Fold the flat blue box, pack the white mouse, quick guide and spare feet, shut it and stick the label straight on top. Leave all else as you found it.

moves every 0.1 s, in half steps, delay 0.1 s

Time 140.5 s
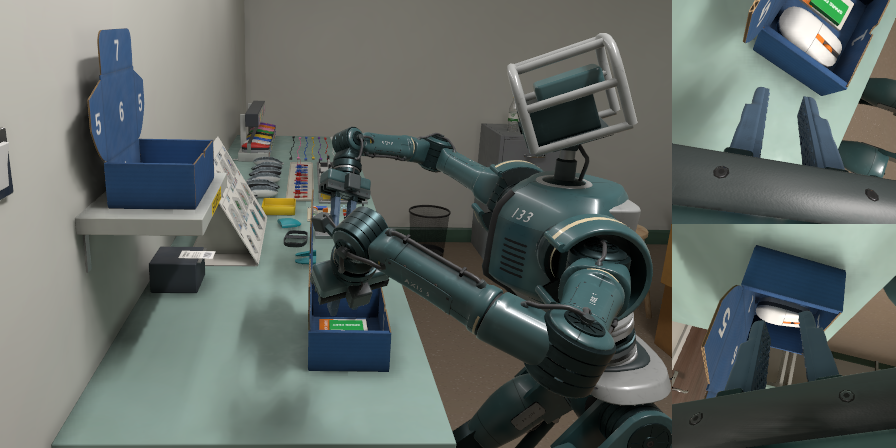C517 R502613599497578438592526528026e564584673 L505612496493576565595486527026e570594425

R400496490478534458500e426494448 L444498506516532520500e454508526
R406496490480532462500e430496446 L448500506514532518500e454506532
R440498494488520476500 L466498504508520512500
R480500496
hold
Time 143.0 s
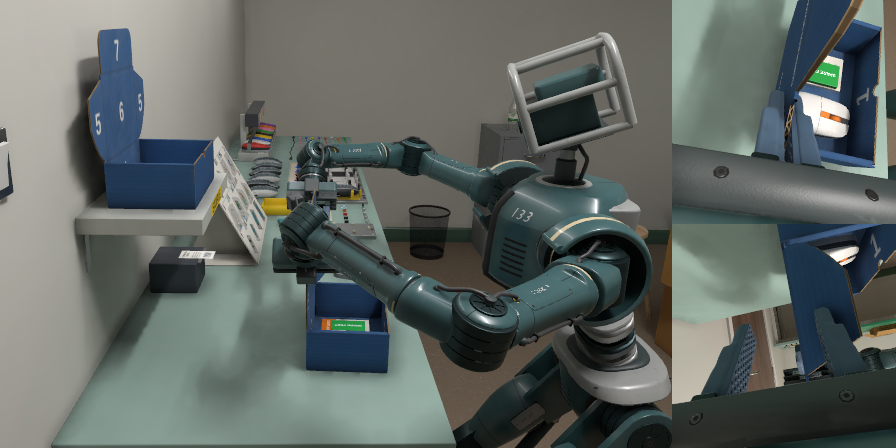C517 R492612580502561421600500502059e554586666 L493611525500567574600499500003e551594441

R510500438478500500500
R502500440480500500460
R496502462486500500460
R492502486492500500460
R492500500496500500460
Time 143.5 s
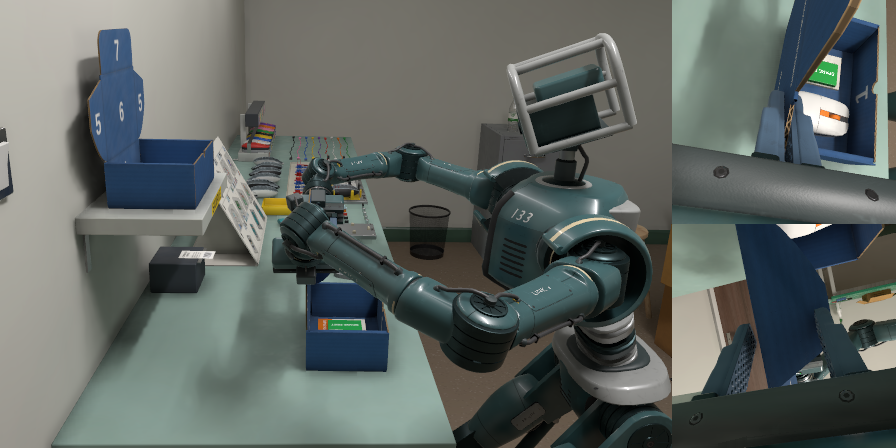C517 R494612567503548412600499503042e551589664 L493611525499567574600499502003e551594441

R492500500500500500463
R494500498
R496500498500500500500 L500500500502498498513
L498500498
R500502500 L498500488
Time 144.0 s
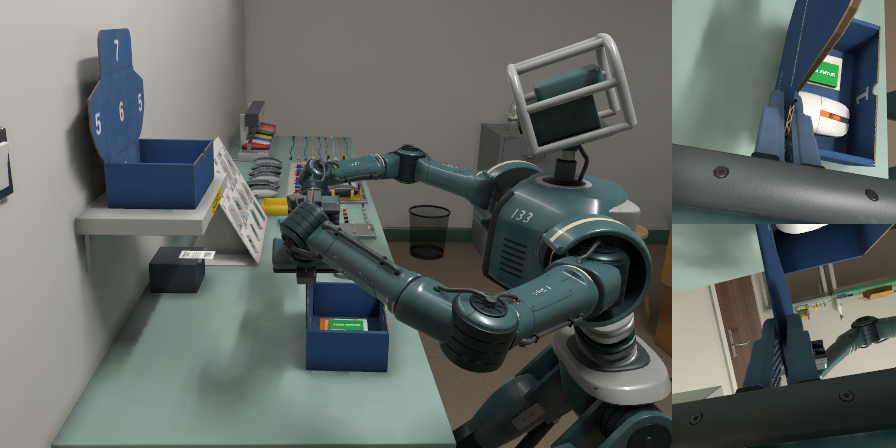C517 R492612567502547412600500503006e550589663 L493611525499567574600499502003e551595441

L500500452500498500500
L500500412
R498500504 L502500394e542500456
L498500402502500500504
L476500426500500500500
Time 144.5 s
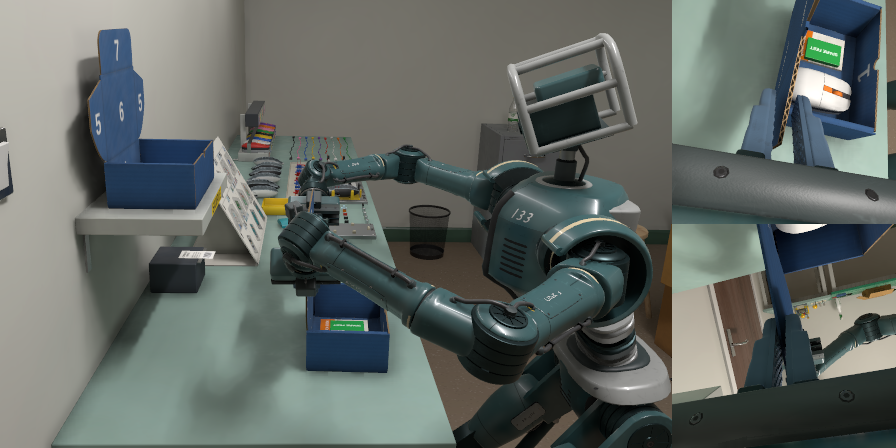C517 R492612566503547412600499503006e550589663 L493611508499567574600499503019e559595433

L454502456500500500506
L454502508
L472500548500500500503
L508498552
L538498534502498500519e520500480
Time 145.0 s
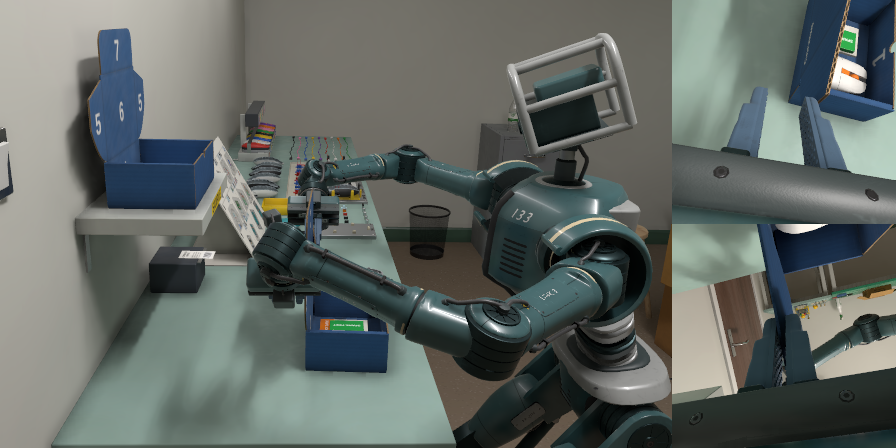C517 R492612567503547412600499503006e550589663 L485611506499566575600499502029e553595438

L548500530508498500500e530504472
L542500542514500500523
L530500556520502500500
L520502564522500500500
L508502566522500500500
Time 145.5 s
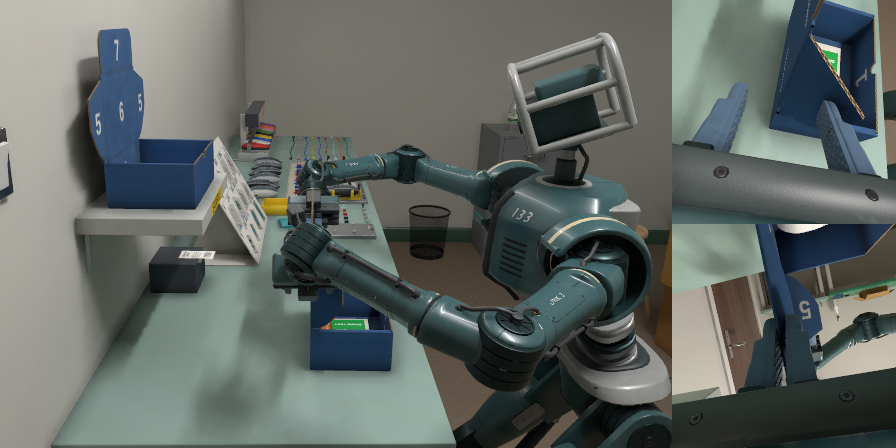C517 R492612567504547412600499504006e549589663 L495611517499558582600499502060e558599434

L500502560520500500460
L494500538514500502460
L492500514508498502460
L490500502504498500460
L492502498500500500464
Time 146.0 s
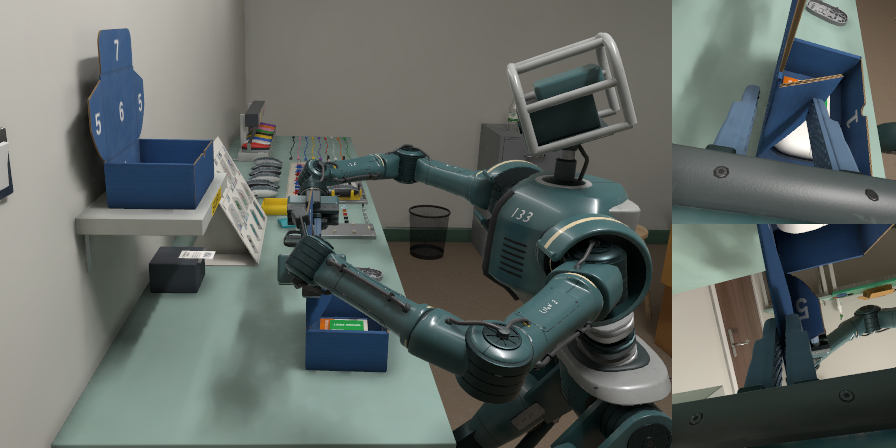C517 R492612567502547412600499502006e550589663 L495611527498547588600499502032e556603437

L492500500500500500500
L496500500
L498500500
L496500500
hold
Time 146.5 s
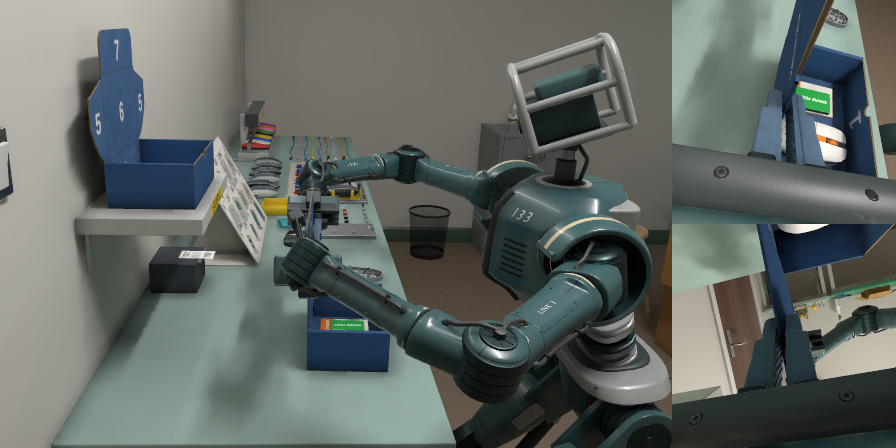C517 R492612567503547412600500503006e549589663 L493611527500547589600499501006e555604438

hold
hold
R514500500500502514500 L508502500500496516500e518496482
R526502498500502530500 L522502500500496530500
R532504498500500536500 L528504500500494536500
